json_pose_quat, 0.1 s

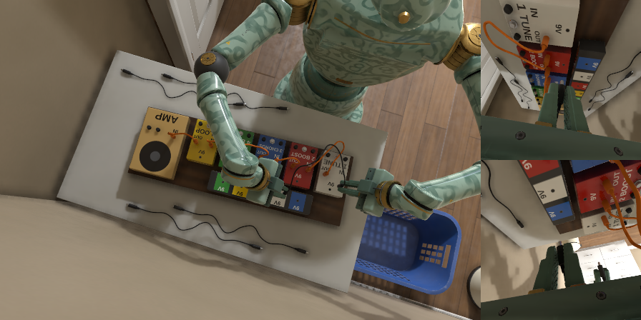R 630 -125 999, 3 59 -81, -100 4 0, 10. L 567 35 1000, -5 -58 -82, 100 -9 0, 10. Base. Camera 737 -212 1944, -17 -5 -98, -29 96 0
{"right": {"position": [0.630, -0.125, 0.999], "rotation": [0.223, -0.659, 0.686, 0.212], "gripper": 0.010}, "left": {"position": [0.567, 0.035, 1.000], "rotation": [0.207, 0.703, 0.644, -0.222], "gripper": 0.010}, "base": [0.000, 0.000, 0.000]}

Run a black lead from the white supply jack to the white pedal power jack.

{"right": {"position": [0.629, -0.124, 0.950], "rotation": [0.224, -0.659, 0.686, 0.212], "gripper": 0.000}, "left": {"position": [0.567, 0.034, 0.951], "rotation": [0.201, 0.702, 0.646, -0.224], "gripper": 0.000}}
